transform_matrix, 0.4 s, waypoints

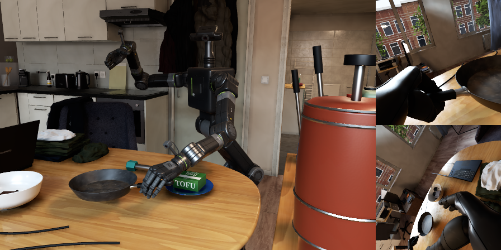R 517 -78 1312, 4 98 -20, 92 -12 -38, 96, tips 15 -12 123, 21 106 124, 4 106 125, -13 107 122, -28 104 102. L 606 655 869, 62 -6 -78, -67 -55 -49, 0, tips 14 -40 122, 21 -48 125, 4 -45 122, -13 -47 122, -28 -52 109. Camera 889 1597 1306, -42 -88 -21, -91 42 1
right matrix: 0.399 0.916 0.043 0.517 0.170 -0.120 0.978 -0.078 0.901 -0.383 -0.204 1.312; gripper: 0.096; thumb: 0.015 -0.012 0.123; index: 0.021 0.106 0.124; middle: 0.004 0.106 0.125; ring: -0.013 0.107 0.122; little: -0.028 0.104 0.102
left matrix: 0.402 -0.671 0.623 0.606 -0.831 -0.553 -0.060 0.655 0.385 -0.493 -0.780 0.869; gripper: 0.000; thumb: 0.014 -0.040 0.122; index: 0.021 -0.048 0.125; middle: 0.004 -0.045 0.122; ring: -0.013 -0.047 0.122; little: -0.028 -0.052 0.109

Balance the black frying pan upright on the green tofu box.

right matrix: 0.398 0.916 0.044 0.516 0.169 -0.120 0.978 -0.079 0.902 -0.382 -0.203 1.312
left matrix: 0.395 -0.663 0.636 0.605 -0.820 -0.567 -0.081 0.654 0.414 -0.489 -0.767 0.874; gripper: 0.001; thumb: 0.020 -0.069 0.107; index: 0.019 -0.029 0.115; middle: 0.005 -0.042 0.120; ring: -0.013 -0.048 0.122; little: -0.027 -0.052 0.108
